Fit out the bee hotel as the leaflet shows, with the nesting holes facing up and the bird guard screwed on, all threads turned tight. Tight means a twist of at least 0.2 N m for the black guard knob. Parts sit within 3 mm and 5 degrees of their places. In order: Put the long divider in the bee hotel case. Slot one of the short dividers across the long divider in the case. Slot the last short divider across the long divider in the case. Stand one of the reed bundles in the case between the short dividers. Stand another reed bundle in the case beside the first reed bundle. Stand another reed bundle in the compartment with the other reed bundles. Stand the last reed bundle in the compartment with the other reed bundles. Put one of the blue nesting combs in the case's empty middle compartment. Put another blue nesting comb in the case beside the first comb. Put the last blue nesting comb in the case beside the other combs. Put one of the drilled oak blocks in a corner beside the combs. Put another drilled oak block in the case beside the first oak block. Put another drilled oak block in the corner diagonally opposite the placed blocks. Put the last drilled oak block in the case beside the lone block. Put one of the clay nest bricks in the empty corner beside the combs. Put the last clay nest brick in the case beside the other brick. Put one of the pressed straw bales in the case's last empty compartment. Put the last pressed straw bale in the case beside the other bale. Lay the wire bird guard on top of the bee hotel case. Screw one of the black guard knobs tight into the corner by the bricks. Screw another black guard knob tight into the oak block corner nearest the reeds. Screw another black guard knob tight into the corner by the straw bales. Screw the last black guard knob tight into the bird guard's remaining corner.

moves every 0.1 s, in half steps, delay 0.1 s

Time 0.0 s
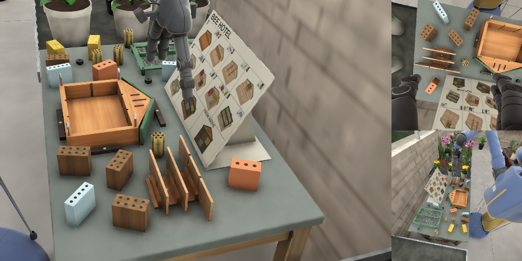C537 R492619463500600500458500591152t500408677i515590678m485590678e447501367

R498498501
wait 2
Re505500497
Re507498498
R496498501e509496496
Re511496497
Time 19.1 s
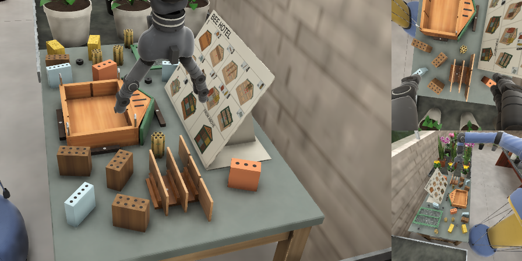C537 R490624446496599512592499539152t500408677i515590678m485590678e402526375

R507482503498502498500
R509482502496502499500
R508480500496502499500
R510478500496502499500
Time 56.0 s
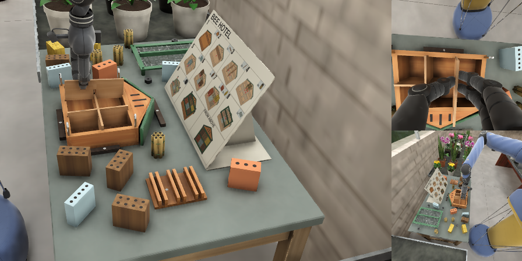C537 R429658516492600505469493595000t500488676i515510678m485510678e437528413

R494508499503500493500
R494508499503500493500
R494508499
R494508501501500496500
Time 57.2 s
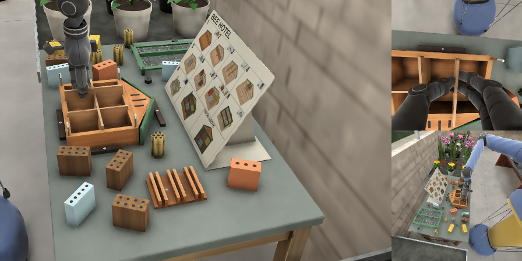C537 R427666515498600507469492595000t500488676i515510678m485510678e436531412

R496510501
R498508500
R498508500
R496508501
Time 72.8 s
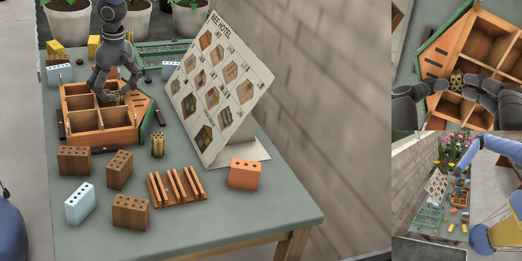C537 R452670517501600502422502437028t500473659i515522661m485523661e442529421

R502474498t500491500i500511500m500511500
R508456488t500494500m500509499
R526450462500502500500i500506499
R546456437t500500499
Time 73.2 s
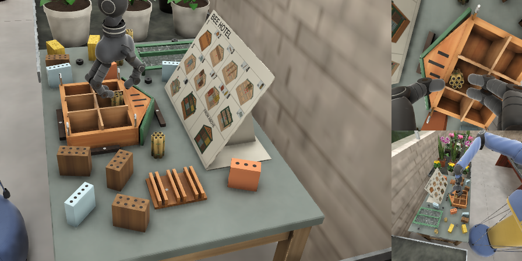C537 R454664515501600502422502437045t500465659i515532661m485532660e441527419

R558468420498502502500t500501500e463484443
R563480415498504502500t500501500e467486452
R566492416498504500500
R565500414498504498500
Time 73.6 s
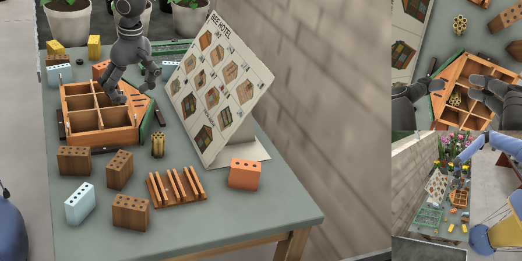C537 R467658498500600502421501439046t500465659i515533660m485534660e433524407

R563504413498504498500
R561508415498504498500
R552520429
R539530444e499506496
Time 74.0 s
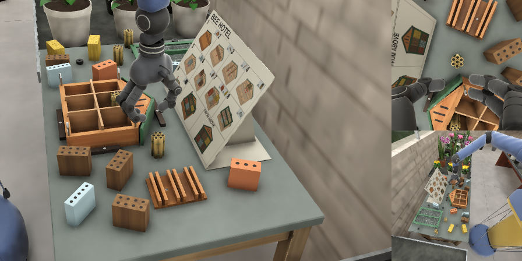C537 R481660479499600500419500441046t500465659i515533660m485534660e427525399

R522534469
R508528488500502498500
R500514500
R496502501
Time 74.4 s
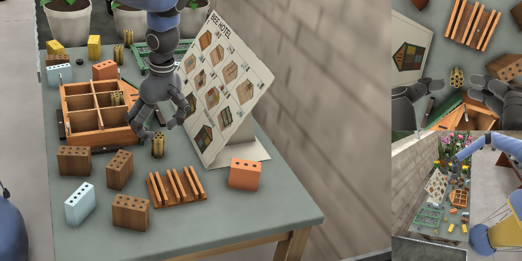C537 R486668473499600500418500442046t500465659i515533660m485534660e427526399

hold
hold
R497506505498496498500t500502500i500496500m500496500e514494517
R495516507496494499500t500503500i500495500m500495500
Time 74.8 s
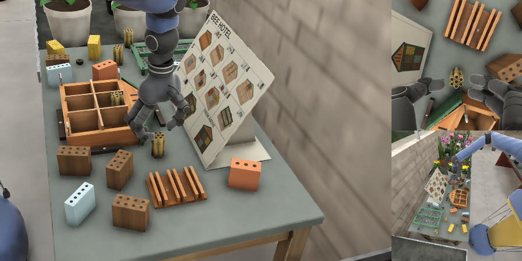C537 R486668473500600500419500442046t500465659i515533660m485534660e427526399

R495518507t500505500
R494516501t500506500i500495500m500495500
R498504498i500495500m500495500
Rt500503500i500495500m500495500
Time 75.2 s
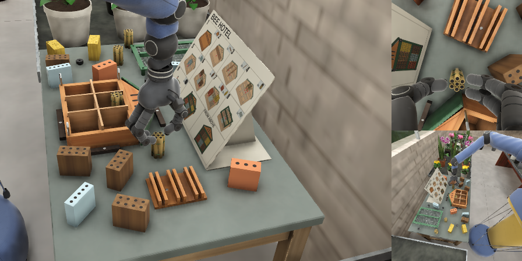C537 R486672474500600498420499440034t500471659i515527660m485528660e429526402

Rt500503500i500495500m500495500
R497496503i500495500m500495500
Rt500498500i500495500m500499500
Rt500502498i500499499m500498499
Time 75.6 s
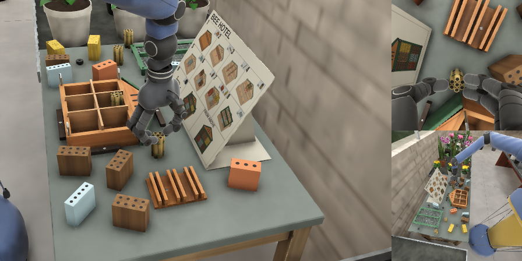C537 R486672474500600499420499440027t500473659i515522660m485523660e429526402

Rt500509495i500495497m500494497
Rt500512494i500493496m500492496
hold
Rt500511496i500490496m500490496
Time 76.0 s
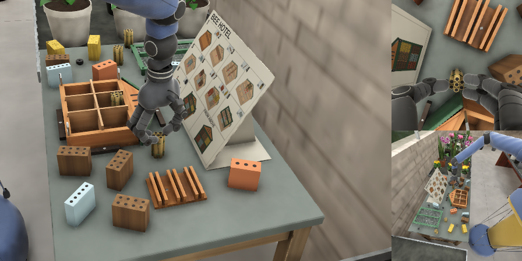C537 R486672474500600499420499440026t500474658i515522660m485523660e429526402

R498494500
R497476503
R497452503500498500500
R491424506500492500500
R486408513500486500500t500512494m500489495
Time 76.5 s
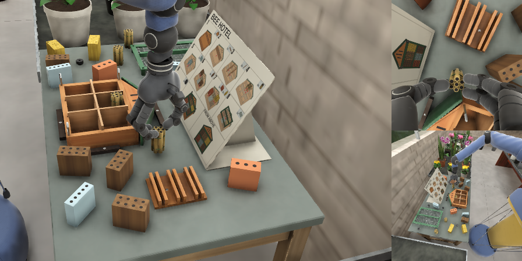C537 R486666474501600499421500439025t500474658i515522660m485522660e428525400

R477402525500478500500t500513494i500489495
R466408540498470502500t500514493i500488494m500487494e497470497
R451424556498460502500t500516492i500486493m500486493e506472507
R439444568498454502500e514478517
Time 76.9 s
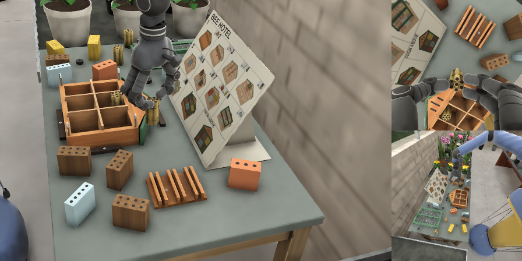C537 R480646480501600499434500425025t500474658i515522660m485522660e425519396

R431468578498452502500e522486526
R428488581498454502500e531490538
R428502581500458502500e534494546
R431512578500466502500
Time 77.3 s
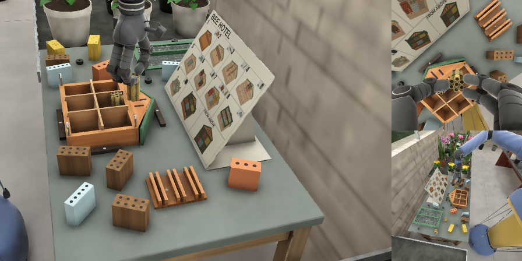C537 R466641496501600498463499407025t500474659i515522660m485522660e429515402

R440528562500474502500
R457538546500482500500
R476536524502492500500
R488530509
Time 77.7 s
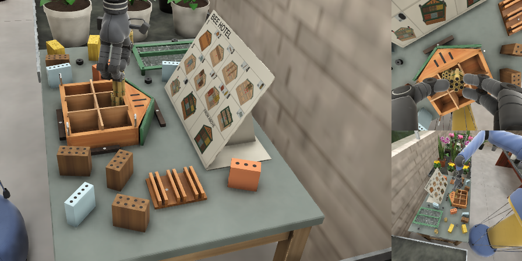C537 R455648508501600498480498402025t500474659i515522660m485522660e436516412

R496516501
R498504500500498500500
hold
R496496501500500500500
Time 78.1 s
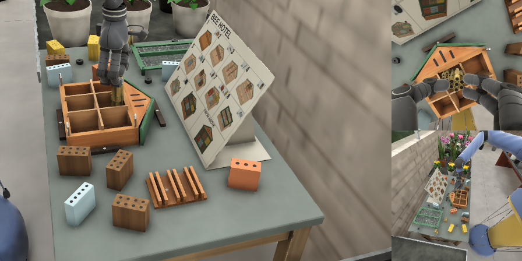C537 R455651509501600499481499402025t500474659i515522660m485522660e437519413

hold
R498498498502500500500
R499500496
R499500496502498500500
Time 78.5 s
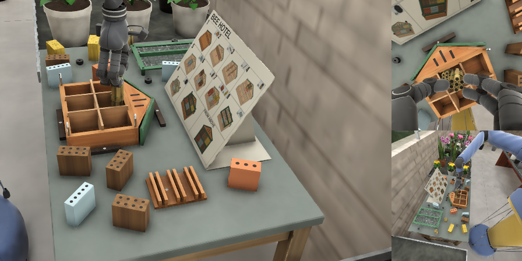C537 R455652508501600499481500402025t500474659i515522660m485522660e437519413

R497500497
R498502498502500498500
R496506501
R497506503
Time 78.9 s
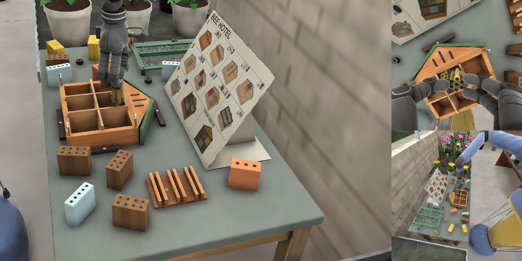C537 R455653508502600500481501402025t500474659i515522660m485522660e436519411

R495502505
R497502505
R497506503
R498508500
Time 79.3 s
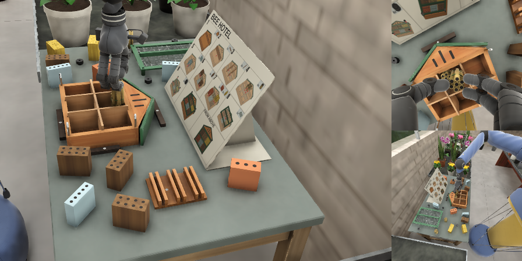C537 R455654508502600501481501402025t500474659i515522660m485522660e436520412

R498508500
R498508500
R496508501
R496508501
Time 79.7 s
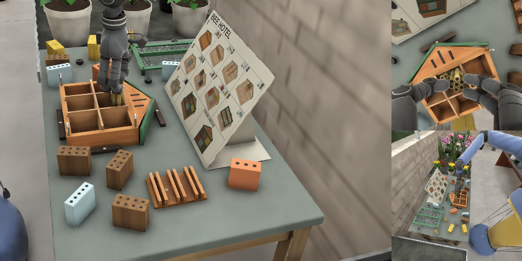C537 R455657508502600500481501402025t500474659i515522660m485522660e437521412

R496508501t500515493
R498508500
R498508500
R498508500
